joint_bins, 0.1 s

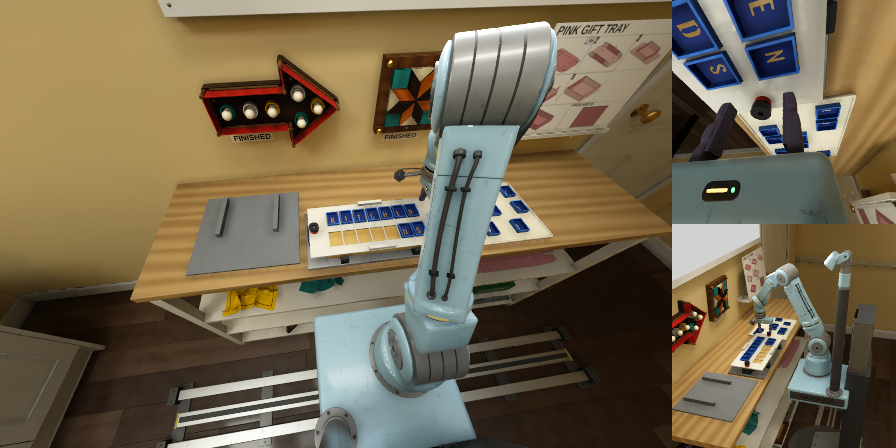R joints 0 23 -28 117 1 51 40, 452 -158 102, -1 0 -100, 100 -1 -1, 57. Torso joints 495. Base. Camera 13 175 614, 59 -8 -80, -13 -99 0

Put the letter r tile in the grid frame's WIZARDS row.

136 138 129 111 127 137 120 203 128 128 128 128
